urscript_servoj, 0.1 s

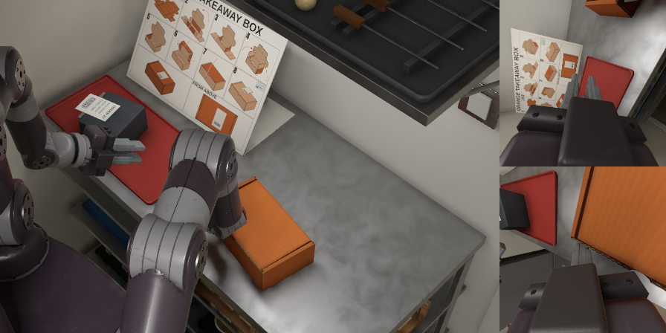R joints -30 50 23 94 -50 -30 70, 443 134 56, 25 59 -77, 29 -80 -52, 0. L joints 46 1 81 88 -67 -56 -69, 417 314 143, 84 -23 -50, -52 -5 -85, 18. Torso joints 806. Base. Camera -165 -621 1311, 46 47 -75, 71 -71 0
servoj([-0.5267, 0.8730, 0.4045, 1.6357, -0.8724, -0.5262, 1.2254]) # right
rq_move(255) # right
servoj([0.8032, 0.0194, 1.4155, 1.5401, -1.1693, -0.9799, -1.2073]) # left
rq_move(206) # left
set_torso([0.806])
set_base([0.000, 0.000, 0.0000])

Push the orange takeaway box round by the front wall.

servoj([-0.5061, 0.9608, 0.3078, 1.5549, -1.0227, -0.4787, 1.3764]) # right
servoj([0.9567, 0.1069, 1.3863, 1.4540, -1.2776, -1.0202, -1.2182]) # left
rq_move(193) # left
